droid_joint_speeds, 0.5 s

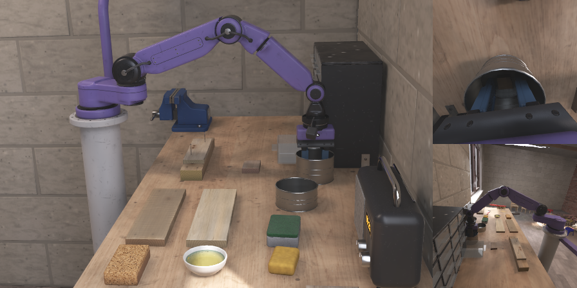R joints 27 -23 65 68 0 48 -95, 610 -89 22, 0 0 -100, -100 -3 0, 40. Camera 528 -1552 565, -12 95 -30, 99 11 -4

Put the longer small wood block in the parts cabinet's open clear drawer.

[0.00, 0.00, -0.21, 0.05, 0.00, 0.15, 0.00, 0.58]
